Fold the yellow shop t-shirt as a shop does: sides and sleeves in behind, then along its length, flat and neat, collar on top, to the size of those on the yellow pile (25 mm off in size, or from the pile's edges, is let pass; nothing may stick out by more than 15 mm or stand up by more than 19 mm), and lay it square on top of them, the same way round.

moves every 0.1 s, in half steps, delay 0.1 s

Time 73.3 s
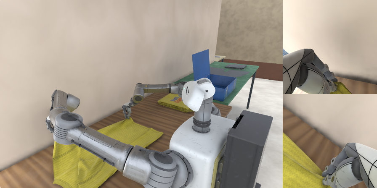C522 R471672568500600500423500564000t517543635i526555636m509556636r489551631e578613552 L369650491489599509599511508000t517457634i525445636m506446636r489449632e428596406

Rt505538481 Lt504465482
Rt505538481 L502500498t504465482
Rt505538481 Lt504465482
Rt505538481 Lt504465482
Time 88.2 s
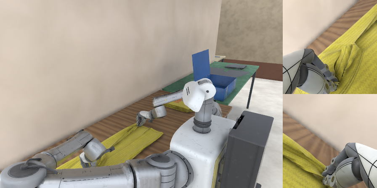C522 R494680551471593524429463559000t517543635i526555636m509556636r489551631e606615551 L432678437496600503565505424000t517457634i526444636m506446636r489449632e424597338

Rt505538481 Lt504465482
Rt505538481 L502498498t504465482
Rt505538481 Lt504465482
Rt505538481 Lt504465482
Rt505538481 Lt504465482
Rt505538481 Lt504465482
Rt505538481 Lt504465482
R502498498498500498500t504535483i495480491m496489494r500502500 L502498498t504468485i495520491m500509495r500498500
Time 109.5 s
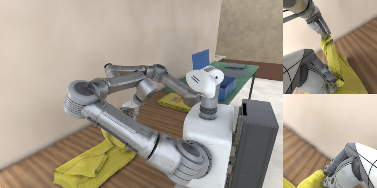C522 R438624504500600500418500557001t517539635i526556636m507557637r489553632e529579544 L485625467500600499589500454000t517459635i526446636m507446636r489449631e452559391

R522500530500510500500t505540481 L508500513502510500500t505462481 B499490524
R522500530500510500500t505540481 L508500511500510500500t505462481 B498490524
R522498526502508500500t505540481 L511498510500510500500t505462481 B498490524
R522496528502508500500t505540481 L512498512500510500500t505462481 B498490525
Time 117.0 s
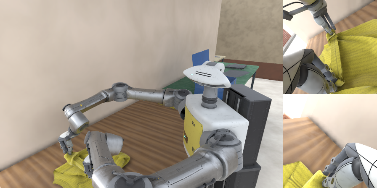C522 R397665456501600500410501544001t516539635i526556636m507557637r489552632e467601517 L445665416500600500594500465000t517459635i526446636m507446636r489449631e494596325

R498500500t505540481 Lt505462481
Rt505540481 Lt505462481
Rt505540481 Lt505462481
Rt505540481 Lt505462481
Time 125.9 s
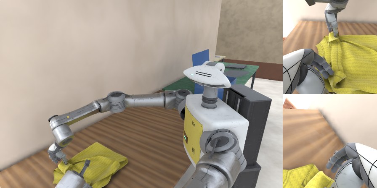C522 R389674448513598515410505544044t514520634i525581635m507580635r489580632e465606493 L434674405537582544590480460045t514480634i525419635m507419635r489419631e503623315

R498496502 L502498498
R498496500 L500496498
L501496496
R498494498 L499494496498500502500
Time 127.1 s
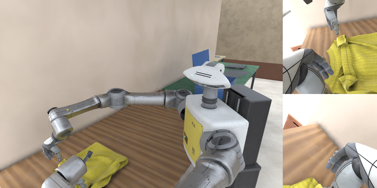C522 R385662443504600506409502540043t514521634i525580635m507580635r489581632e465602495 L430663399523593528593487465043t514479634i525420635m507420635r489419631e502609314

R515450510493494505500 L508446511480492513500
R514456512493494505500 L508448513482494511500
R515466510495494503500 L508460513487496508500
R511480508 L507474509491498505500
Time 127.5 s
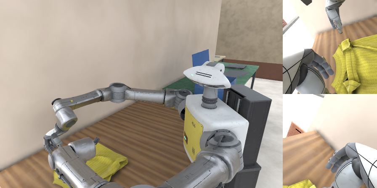C522 R387652445500600501407500536043t514521634i525580635m507580635r489581632e466596504 L431653401513598516596492472043t514479634i525420635m507420635r489419631e502596316

R505490505
hold
hold
R504498501
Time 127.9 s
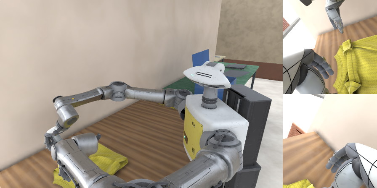C522 R388651445500600501406500535043t514521634i525580635m507580635r489581632e466595506 L431651401511598513596493472043t514479634i525420635m507420635r489419631e501593317

L504496503
hold
L503496505
R502498502 L503498507
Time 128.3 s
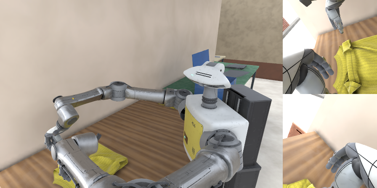C522 R388650445500600501406500535043t514521634i525580635m507580635r489581632e466595506 L431651401511598513596493472043t514479634i525420635m507420635r489419631e501593317

hold
L504498503
R504498503
Rm500501500r500501500 Lt500501500i500499500m500499500r500499500
R507498507498498500500t500499500i500501500 L507498507500498500500
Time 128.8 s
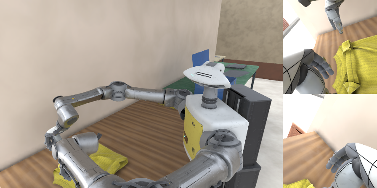C522 R388650445500600501406500535043t514521634i525580635m507580635r489581632e466595506 L431651402512598513596493472043t514479634i525420635m507420635r489419631e501593317

R514498514498494500500 L513498518498494502500
R524498526500486500500 L526498532495488503500
R533498537500480500500 L538498546493482503500
R540498544500478500500 L544498555493478503500
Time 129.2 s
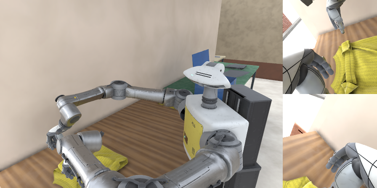C522 R391650448500600500405500530045t514520634i525581635m507581635r489581632e467594512 L434651405510599513597493477045t514480634i525419635m507419635r488418631e500590319

R544498547500476500500 L545498561493476503500
R546500545498476500500 L545498561491476503500
R546502547498476498500 L544500559491476503500
R546500545500474498500 L544500559491478503500
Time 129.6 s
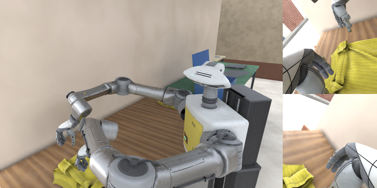C522 R400651457499600500401499513045t514520634i525581635m507581635r489581632e472594529 L443651417506599509600495494045t514480634i525419635m507419635r488418631e494584330

R546500543500474500500 L544500559491478503500
R546500543500476500500 L544500559491476503500
R546502543500476498500 L544502559491476503500
R546502543500474498500 L542502557493478503500
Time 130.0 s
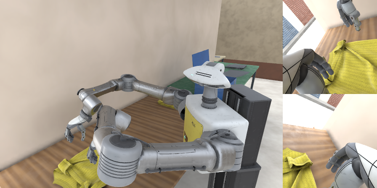C522 R409651467499600500400499494045t514520634i525581635m507581635r489581632e479594545 L452651430502600504599497512045t514480634i525419635m507419635r488418631e486580347

R546504543500474498500 L540504555495478503500
R546506541500476498500 L538508554496478501500
R549514540500476498500 L538516556498478500500
R549522540498476500500 L536524556500480500500
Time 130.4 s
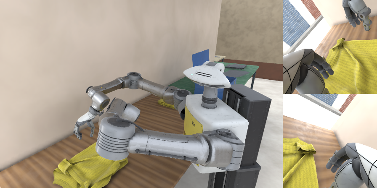C522 R419652477500600501403500476045t514520634i525581635m507581635r489581632e489595558 L460652442500600500596500529045t514480634i525419635m507419635r489418631e482579366

R547530539498476500500 L536530554500480500500
R547534537500476498500 L535532552500480500500
R547536535500476498500 L531534549500480500500e498522581
R540530528500480500500 L526530540500484500500e505500572
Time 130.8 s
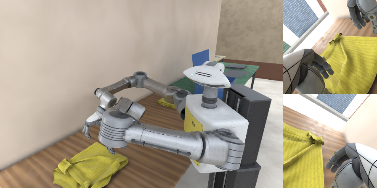C522 R429659486500600500409500458045t514520634i525581635m507581635r489581632e499597568 L468659455500600500590500544045t514480634i525419635m507419635r488418631e479583384

R529522521500486500500 L520522529500490500500e508494554
R517512509500492498500 L512512516502494500500
R508504501
hold
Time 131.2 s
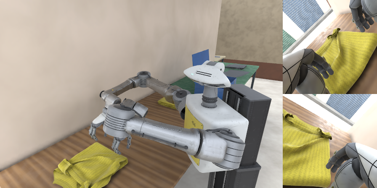C522 R435664491499600500414500449045t514520634i525581635m507581635r489581632e505598574 L472664462500600500586500551045t514480634i525419635m507419635r489418631e481583396

L502498498500500500500
hold
hold
hold
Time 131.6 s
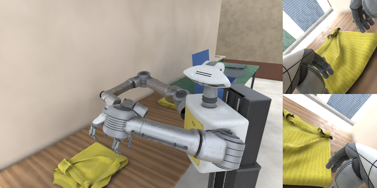C522 R435664491500600500415500448045t514520634i525581635m507581635r489581632e506598574 L472664462500600500585500552045t514480634i525419635m507419635r489418631e481583396

R501498496 L501500494
R501498494
L501498496
hold
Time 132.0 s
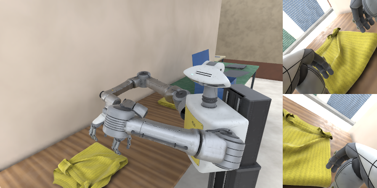C522 R435664490500600500415500448045t514520634i525581635m507581635r489581632e505598573 L472664461500600500585500552045t514480634i525419635m507419635r489418631e480583396

hold
R503508494497500504500t500499500i500501500m500502500r500502500 L503510496497500504500t500502500i500498500m500498500r500498500
R501520490497500508500t499495500i500505500m500505500r500505500 L501520494497500506500t499505500i500495500m500494500r500495500
R502526488497500508500t499493500i500507500m500507500r500507500 L501526494497500508500t499507500i500493500m500493500r500493500
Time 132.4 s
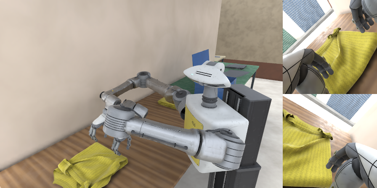C522 R435666490499600499415498448046t513520634i525582635m507582635r489582632e505599574 L471666461499600499585502552047t513480634i525418635m507418635r488417631e480584396

R502524486495500507500 L503526494497500508500
R502524486495500507500 L503526494495500507500
R502524488497500508500 L503524494495500507500
R502524488497500508500 L503524494495500507500
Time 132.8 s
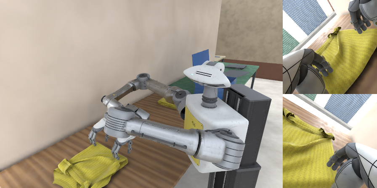C522 R435672487493600496415492448059t512513634i525588635m507588635r489589632e505602574 L471672460493600496585508552059t513487634i525411635m507412635r488411631e481586399

R504526488497500506500 L503524494497500506500
R503526490497500504500 L503528496497500504500
R503528496 L501528496
R502522498 L500522498
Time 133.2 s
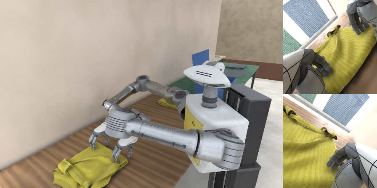C522 R435678485490599494415488448059t512513634i525588635m507588635r489589632e504606573 L471678459490599493585512551059t512487634i525411635m507412635r488411631e481590403

R502514498 L502514498
R502506498 L504508499
hold
hold
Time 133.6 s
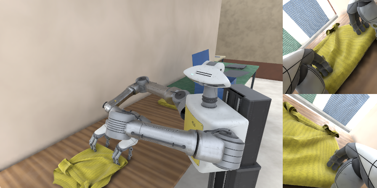C522 R435681485490599493415488449059t512513634i525588635m507588635r489589632e503608573 L471681459490599493585512552059t512487634i525411635m507411635r488411631e480592404

hold
R504500501m500500501 L502498500
R508498503 L504498503
R511498508 L507500505
R513498510 L509500505m499500501
R514498512 L509498505
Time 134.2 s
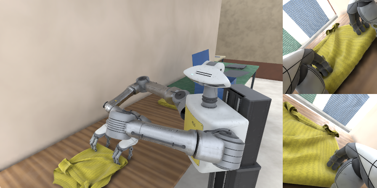C522 R435681486490599493415488448060t512513634i525588635m507589636r489589632e505607574 L471681460490599493585512552059t512487634i525411635m507411635r488411631e481592405

R514498514 L509498507
R516500515 L511500508m500501500
R516500515m500499499 L511500508
R512498512 L509500507
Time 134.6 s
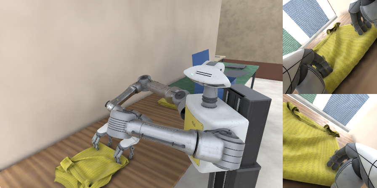C522 R438681489490599494415488448060t512513634i525588635m507589636r489589632e508606576 L473681462490599493585512552060t512487634i525411635m506410636r488411631e481592407

R511498508 L507498505m501502499
R509500505 L506498503502500500500
Rm499499500
R502498500
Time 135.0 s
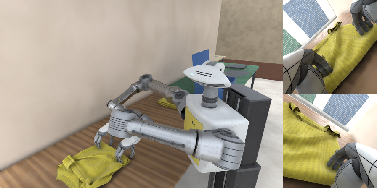C522 R440681492490599493415488448060t512513634i525589635m507589635r489589632e510605578 L474681463490599493585512552060t512487634i525411635m507411635r488411631e482593408

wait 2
Rr500501499
hold
R502500498500500502500t501503500i500496500m501497500r500496500 L500500498t501496500i500504500m500504500r500504500
R501502496499500504500t501505500i500495500m501495500r500495500 L498504498498500502500t501495500i500505500m500505500r500505500
R499504496497500504500i500495500 L499504496497500504500t501495500i500505500r500505500
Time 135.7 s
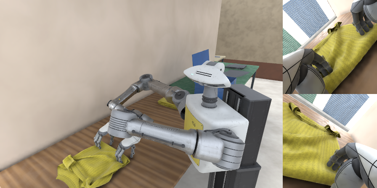C522 R440681492489599493415487448058t512513634i525588635m506588635r489589631e511605578 L474681463490599494585512552058t513486634i525412635m507412635r488412631e482593408

R497502495497500504500t501504500i500495500m500495500r500495500 L499502496497500506500t501496500i500505500m500505500r500505500
R497502495497500504500t501504500i500495500m500495500r500495500 L497504495497500506500t501496500i500505500m500505500r500505500
R497504495497500506500t501504500i500495500 L495504495497500506500i500505500m500505500r500505500
R497504495497500506500t501504500i500495500m500495500r500495500 L495504495i500505500m500505500r500505500
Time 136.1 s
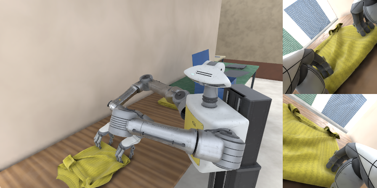C522 R439681491486599492416484449048t513517634i525582635m507582635r489582631e511606578 L474681463486599492584516551049t513483634i525418635m507417635r489418631e482593409

R495504495497500504500i500495500m500495500r500495500 L495504495497500506500t501496500i500505500m500505500r500505500
R493504495497500506500t501505500i500495500 L493506495497500506500t501496500i500505500m500505500r500505500
R495504495497500506500t501505500i500495500m500495500r500496500 L493506495497500506500t501496500i500505500m500505500r500505500
R495504495497500506500t501505500i500495500m500496500r500496500 L493506493495500505500t501495500i500505500m500505500r500505500
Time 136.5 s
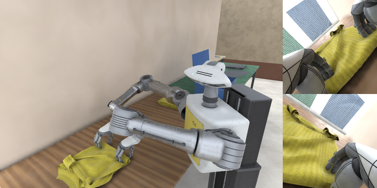C522 R438681491483598490416481449041t513519634i525576635m507576635r489577631e511607578 L472681462484598490584519551042t513481634i525423635m507423635r489424631e482592410

R495504495497500506500t501505500i500495500m500496500r500496500 L495506493495500507500i500505500m500505500r500505500
R495504495497500506500t501505500i500495500m500495500r500496500 L495506493t501495500i500505500m500505500r500505500
R495504495t501505500i500495500r500496500 L493506493i500505500m500505500r500505500
R495504495t501505500i500494500m500496500r500496500 L493504493497500504500t501496501i500506500m500505500r500506500
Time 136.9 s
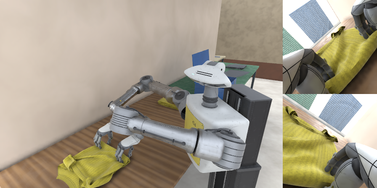C522 R437681490480597488417477449031t514523634i525570636m507571635r489572631e511608578 L471681461481597488583522551034t514478634i525429636m507428635r489430632e483592411

R493502495t501505500i500494500m500495500r500496500 L493504493t501496501i500506500m500505500r500506500
R495502495t501505500i500494500r500496500 L493504495t501495500i500506500m500505500r500506500
R495500495t501506500i499493499m500495500r500496500 L493504493t501493500i500506500m500505500r500506500
R497500495t501506500i499493499m500495500r500496500 Lt501493500i500507500m500505500r500506499
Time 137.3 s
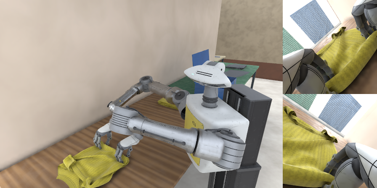C522 R436681489480597488417477449023t515526634i526564636m507566635r489567631e510609577 L470681461480597488583524551024t514476634i525436636m507435635r489437632e483592411

R499500496t501507500i499493499m500495500r500495500 L499502496t501494500i500507499m500505500r500506499
Rt501507500i500494500m500495500r500495500 Lt501493500i500508499m500505500r500506499
Rt501508500i500494500m500494500r500495500 Lt501492500i500508499m500505500r500505500
Rt500503499i500493498m500494499r500495500 Lt501496499i499507498m500506499r500505500
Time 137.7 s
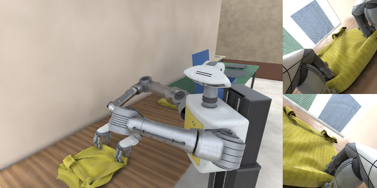C522 R435681489480597488417476449014t515530635i525559636m507561636r489562631e509609577 L469681460479597487583524551014t515471635i525442636m507440636r489443632e483591410

Ri499493498m500493499r500495500 Li499503499m500506499r500505499
Ri499496499m500493499r500495500 Lt502485497i498506498m499503498
Ri499498499m500493499r500494500 Lt504470492i497512495m499506497r500503499
Rt502518496i498492497m499495497 Lt505459485i495518491m499509495
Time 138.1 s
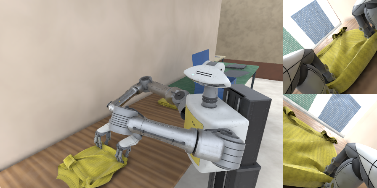C522 R435680489479597488417476449011t515528635i525555636m507557636r489557632e509609577 L469681460479597487583525551011t515472635i525447635m507443636r488446632e483591411

Rt504532490i496486494m499492495r500496499 Lt505460483i494521490m500510495r500506497
Rt505542483i495481490m499489493 Lt505461483m499511495r501507497
Rt505540483 Lt505461483
Rt505539484m498490495 Lt505461483m499511495
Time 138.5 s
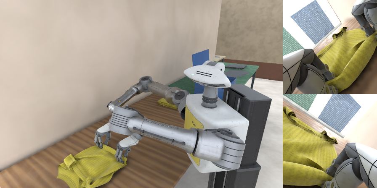C522 R435680489479597488417476449005t516532635i523552635m508554635r489554632e510609577 L469681460479597487583525551005t516466635i526446636m507443635r488446632e483591411

R502498498t505538484m497489495r500493497 L502500498t505460482i493522489m500512494r500507497
R501496496t505538484i495479490 L502496498t505460482
R501496496t505538483m498488494 L500496498t505460482
R500496498t505538483i494478489 L501496496t505460482
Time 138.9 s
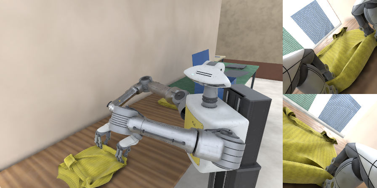C522 R435680489479597488417476449004t516534634i525554636m509555636r489553632e509609577 L469680460479597487583524551005t516466635i526446636m506444635r489446632e483591410

R500494498t505539483m496488494 L501494496t505460482
R501490496t505539483 L501490496t505460482
R501486496t505539483 L501486496t505460482
R499480494t505539483 L499482494t505460482
